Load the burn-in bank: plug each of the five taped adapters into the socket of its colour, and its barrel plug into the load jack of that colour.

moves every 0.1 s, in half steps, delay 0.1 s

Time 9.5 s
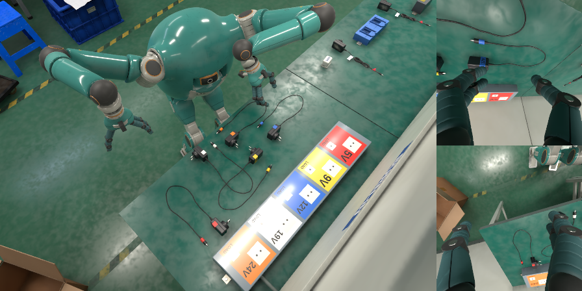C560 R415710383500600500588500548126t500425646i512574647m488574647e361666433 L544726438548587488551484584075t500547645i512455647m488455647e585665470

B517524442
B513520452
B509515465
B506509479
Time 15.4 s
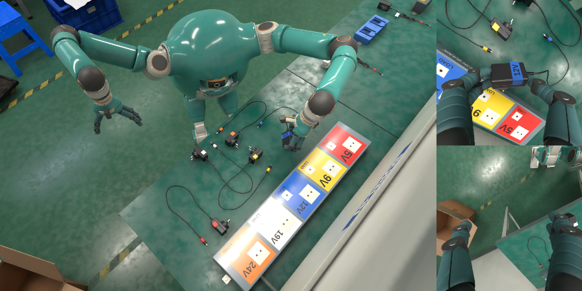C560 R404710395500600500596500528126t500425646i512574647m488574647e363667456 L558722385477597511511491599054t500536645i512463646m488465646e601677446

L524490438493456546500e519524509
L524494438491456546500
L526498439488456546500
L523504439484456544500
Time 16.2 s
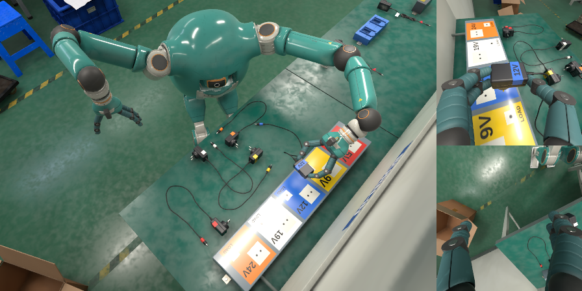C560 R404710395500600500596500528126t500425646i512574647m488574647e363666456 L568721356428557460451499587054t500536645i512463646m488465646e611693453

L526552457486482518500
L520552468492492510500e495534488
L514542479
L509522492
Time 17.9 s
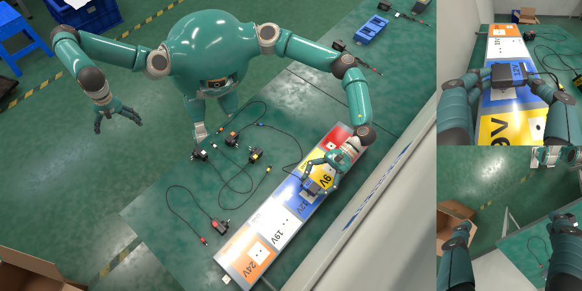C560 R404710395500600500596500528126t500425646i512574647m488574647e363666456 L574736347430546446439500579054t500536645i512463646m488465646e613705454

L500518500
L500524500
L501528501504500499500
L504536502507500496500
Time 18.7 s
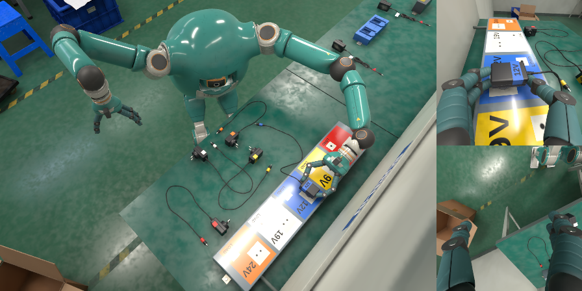C560 R404710395500600500596500528126t500425646i512574647m488574647e363666456 L575741348430548447439499580054t500536645i512464646m488465646e613708452

hold
hold
L504520502501500499500
L501508501497500500500
L500498500497498503500
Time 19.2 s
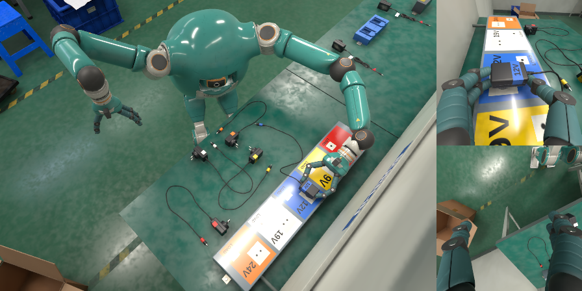C560 R404710395500600500596500528126t500425646i512574647m488574647e363666456 L575742347430548447440499580054t500536645i512464646m488465646e613708452

L500494500499498501500
L500492500499500501500
hold
Li500530492
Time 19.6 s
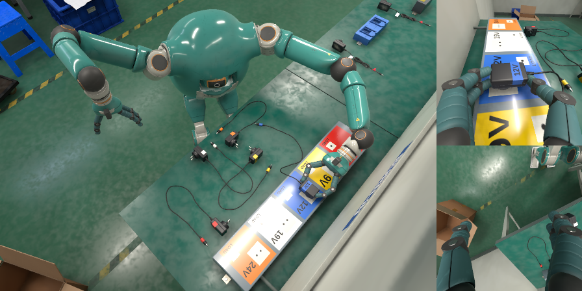C560 R404710395500600500596500528126t500425646i512574647m488574647e363667456 L574742347429546446439500580054t500536645i512463647m488465646e613708453

hold
Lt500472492i500523495m500522495
L501496501t500490498i500508499m500508499
L501500501t500501500i500499500m500499500
Lt500502500i500498500m500498500
Lt500503500i500497500m500497500
Lt500503500i500496500m500496500
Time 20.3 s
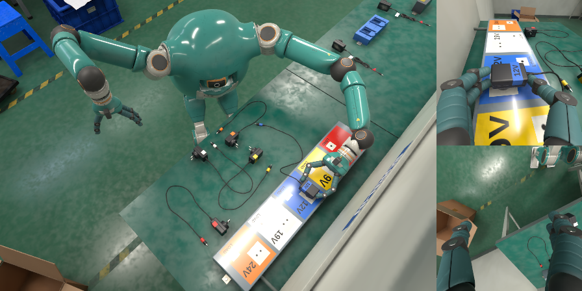C560 R404710395500600500596500528126t500425646i512574647m488574647e363666456 L575741347429546446439500579059t500538645i512461647m488463646e613709453

Lt500504500m500496500
Li500498500
hold
L501506501
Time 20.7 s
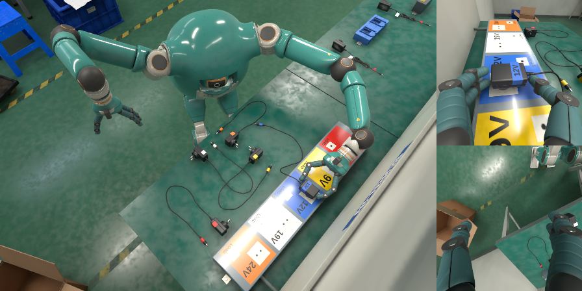C560 R404710395500600500596500528126t500425646i512574647m488574647e363666456 L575741348429546446439500580066t500542645i512458647m488459646e613709453

hold
Lt500500501
L499502501
hold
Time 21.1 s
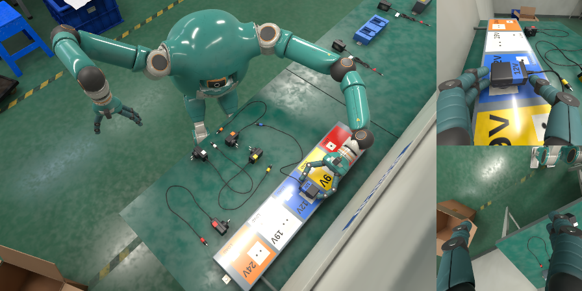C560 R404710395500600500596500528126t500425646i512574647m488574647e363666456 L575742348429546446439500580067t500543645i512458647m488459646e613709454

hold
L514482509t500504500i500496500m500496500
L524462521501498499500
L523446531505490493500i500497500
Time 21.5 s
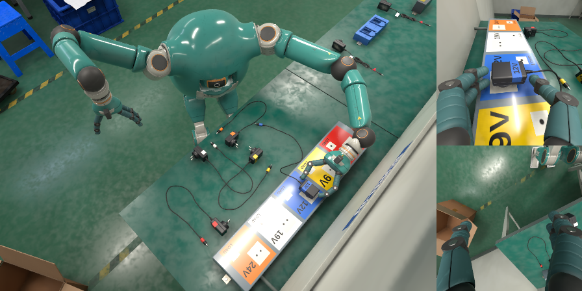C560 R404710395500600500596500528126t500425646i512574647m488574647e363666456 L576741349429546446439500579068t500543646i512458647m488458646e614708455

L512440535512482486500e523428546
L488444532522472483500
L467452527529464479500
L459456526532460479500
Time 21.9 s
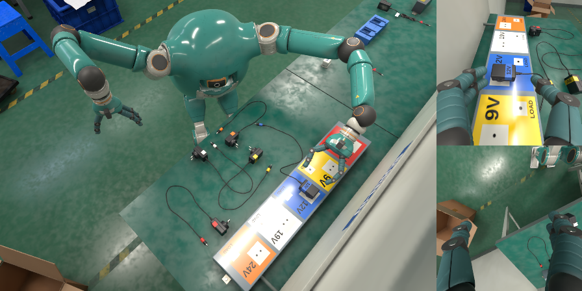C560 R404710395500600500596500528126t500425646i512574647m488574647e363666456 L577728356445560442427498568074t500546646i512455647m488455646e618694464

L458454525536458481500
L458454525541456482500
L453454526545452487500
L451458526549448488500
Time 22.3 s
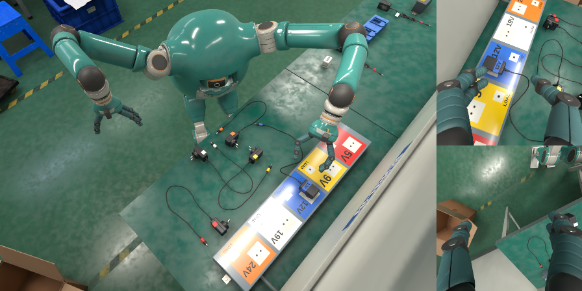C560 R404710395500600500596500528126t500425646i512574647m488574647e363666456 L569719361470579447410496544074t500546646i512455647m488455646e612677462

L451472526550446493500
L449486527552446498500e424454439
L450500529554448506500e426470442
L450512529552450510500
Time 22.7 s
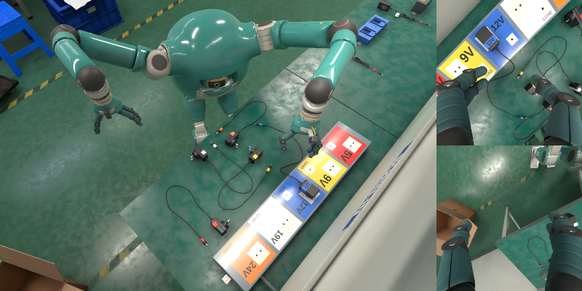C560 R404710395500600500596500528126t500425646i512574647m488574647e363666456 L559713368491596473400491503074t500546646i512455647m488455646e598665450

L453528529552450515500
L455538527548448521500
L456546529545450526500
L456550529541452530500
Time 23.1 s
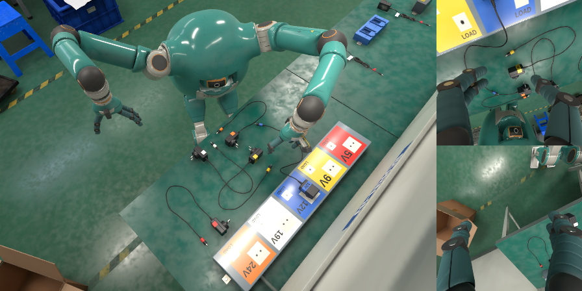C560 R404710395500600500596500528126t500425646i512574647m488574647e363667456 L547720376481598510411487455074t500546646i512455647m488455646e587666440

L463560525531460528500
L474566518521470524500e526538498
L485558511513482515500
L496544504
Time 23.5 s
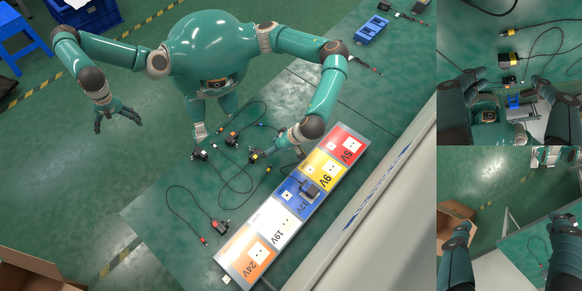C560 R404710395500600500596500528126t500425646i512574647m488574647e363667456 L539731381459589521429484432074t500546646i512455647m488455646e591675437

L499524501
L500508500
hold
hold
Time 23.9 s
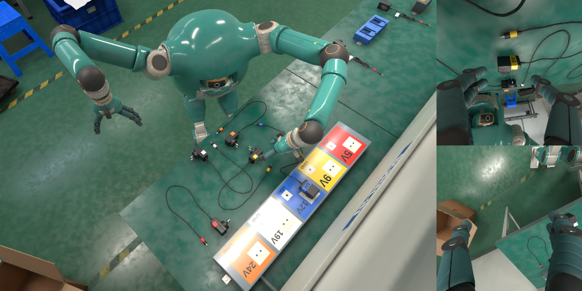C560 R404710395500600500596500528126t500425646i512574647m488574647e363667456 L539737381457587522431484429074t500546646i512455647m488455646e592678437

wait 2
L500498500
L500496500
L499496499
hold
L500500500
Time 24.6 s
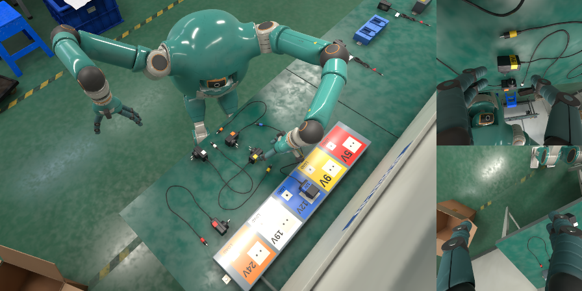C560 R404710395500600500596500528126t500425646i512574647m488574647e363667456 L538737381457587522431484429074t500546646i512455647m488455646e592678437

hold
L499504501
L491518505
L483532508500500503500
L478542509
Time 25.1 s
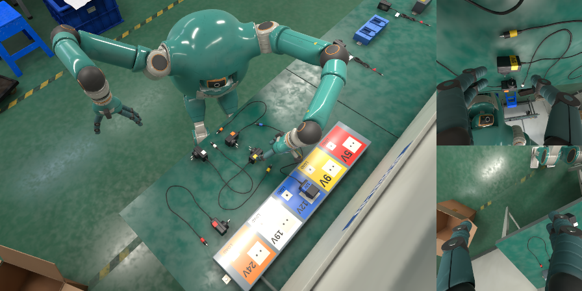C560 R404710395500600500596500528126t500425646i512574647m488574647e363667456 L537739382457587522431484429074t500546646i512455647m488455646e592679437

L477546510
L478544512
L481538512
L484530509
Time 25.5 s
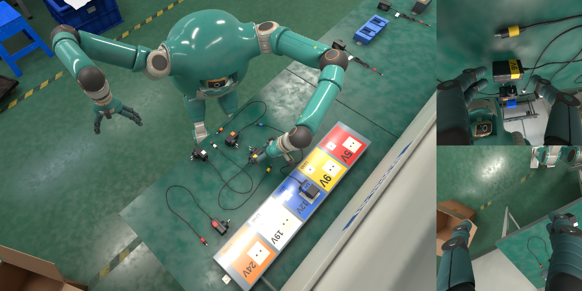C560 R404710395500600500596500528126t500425646i512574647m488574647e363667456 L532749384456587522431483430074t500546646i512455647m488455646e593682436

L488520505e495502494
L494510503
hold
hold
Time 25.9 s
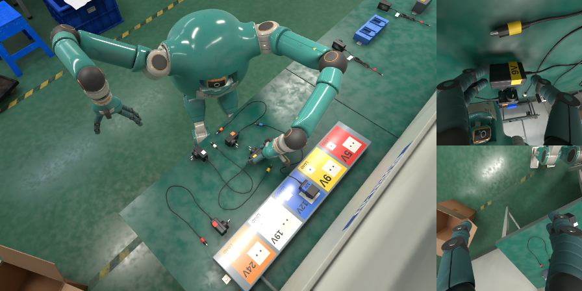C560 R404710395500600500596500528126t500425646i512574647m488574647e363666456 L530753385456587522431483430074t500546646i512455647m488455646e592683435

hold
Lt500492500i500508500m500509500
Lt500488500i500512500m500512500
Lt500488500i500512500m500512500
Lt500498500i500502500m500502500
